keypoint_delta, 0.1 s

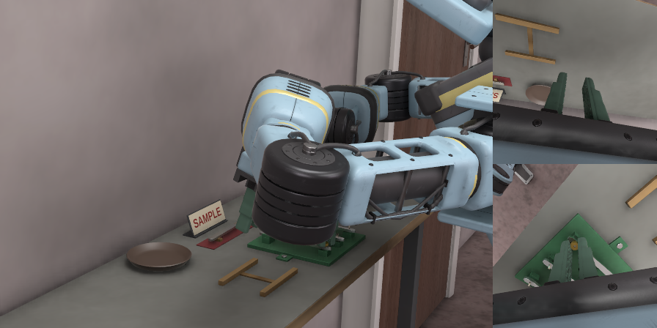R 157 530 1398, 0 100 0, -88 0 -47, 10. L 16 428 1198, -27 96 11, -50 -4 -86, 24. Base. Camera 570, 1 27 96, 100 -3 0

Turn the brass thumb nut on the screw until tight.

R500503500493500485507500514 L500500500 B500500500
